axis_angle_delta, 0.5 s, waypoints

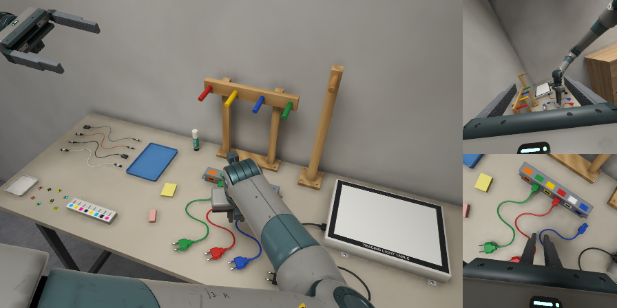R 607 -292 851, 29 17 -94, 48 -88 -1, 20. L 601 101 1263, 7 -100 -7, -96 -5 -26, 128. Camera 114 -499 1571, 67 30 -67, 41 -91 0

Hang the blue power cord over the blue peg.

right position: 1.0 0.6 -3.4; rotation: -0.23 0.14 -0.96 0.4
left position: 0.0 0.0 0.0
